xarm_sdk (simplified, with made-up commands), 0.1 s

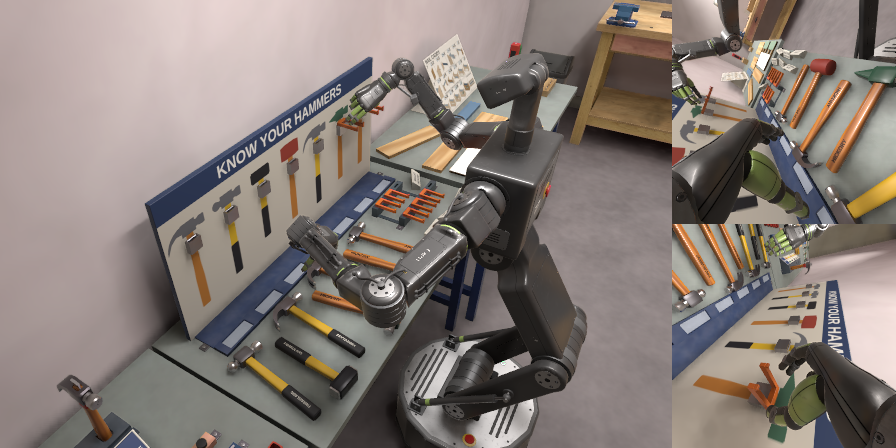R 610 -204 372, 66 -1 -75, 1 100 0, 54, tips 15 12 124, 24 82 126, 6 81 125, -10 41 65, -21 39 58. L 427 311 204, 34 -6 -94, 17 98 0, 96, tips 15 12 123, 21 -106 124, 4 -106 125, -13 -107 122, -28 -104 102. Base. Camera -203 1193 1186, 42 -66 -62, -85 -53 -2
right.set_servo_cartesian([609.6, -204.0, 372.1, -179.9, 41.5, 179.4])
right.set_gripper_position(481)
right.move_thumb(15.3, 12.1, 124.4)
right.move_index(24.2, 81.6, 125.6)
right.move_middle(6.4, 81.2, 125.5)
right.move_ring(-9.7, 40.6, 64.7)
right.move_little(-21.3, 38.7, 57.5)
left.set_servo_cartesian([427.3, 310.5, 203.6, 180.0, 20.4, 170.0])
left.set_gripper_position(850)
left.move_thumb(15.1, 12.0, 123.1)
left.move_index(21.1, -105.7, 124.2)
left.move_middle(4.0, -106.2, 125.3)
left.move_ring(-12.5, -106.9, 121.6)
left.move_little(-28.1, -104.4, 102.2)
base.move(0.0, 0.0, 0.0)

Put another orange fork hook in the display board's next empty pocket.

right.set_servo_cartesian([608.0, -204.3, 372.0, -179.9, 41.5, 179.5])
right.set_gripper_position(478)
right.move_thumb(15.3, 12.0, 124.5)
right.move_index(24.2, 82.0, 125.6)
right.move_middle(6.3, 81.0, 125.5)
right.move_ring(-9.7, 40.4, 65.9)
right.move_little(-21.3, 38.7, 59.5)
left.set_servo_cartesian([427.2, 310.6, 203.7, 179.9, 20.5, 170.0])
base.move(-0.2, 0.0, 0.0)
